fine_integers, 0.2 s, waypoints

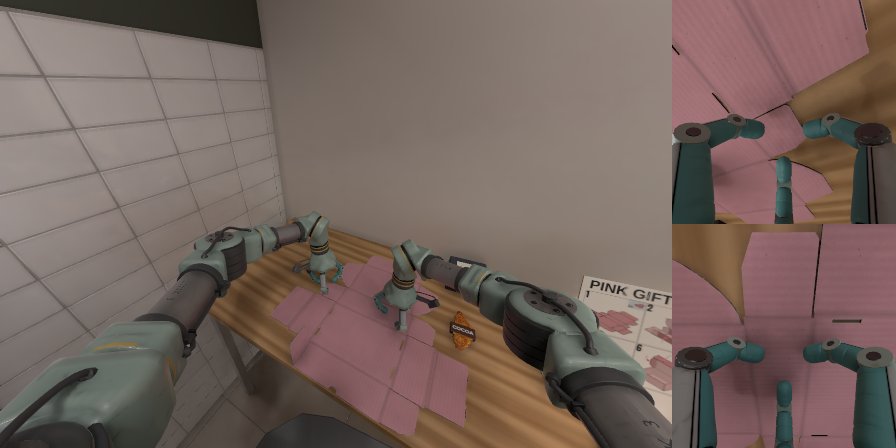R 585 33 819, 0 0 -100, -79 61 0, 46, tips 0 -31 133, 27 16 133, -27 16 132. L 613 276 829, -2 -14 -99, 13 98 -14, 46, tips 0 31 133, 27 -16 133, -27 -16 133. Base. Camera 111 36 1426, 79 32 -53, 38 -93 0
58455,3334,81918,-13892,28157,32,4619,0,-3133,13255,2673,1566,13314,-2664,1583,13236,61347,27629,82898,-2085,-31190,2187,4630,0,3096,13307,2706,-1561,13280,-2707,-1560,13280,0,0,0

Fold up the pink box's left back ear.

58492,3287,80067,-14010,28091,38,4652,0,-3138,13247,2671,1645,13303,-2727,1577,13314,61361,27558,81129,-2037,-31152,2331,4654,0,3079,13305,2730,-1583,13244,-2731,-1583,13244,-15,-7,0
